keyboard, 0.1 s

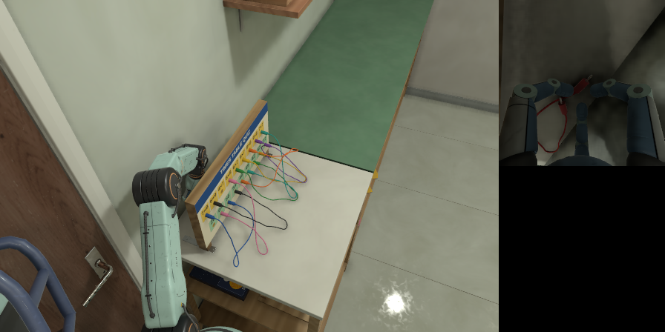R -263 1177 924, -6 100 3, -88 -6 48, 28, tips 0 -22 133, 19 11 133, -19 11 133. Base. Camera 1198, -4 73 68, 100 6 0

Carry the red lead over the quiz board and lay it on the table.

> a1 f4 s1 x1
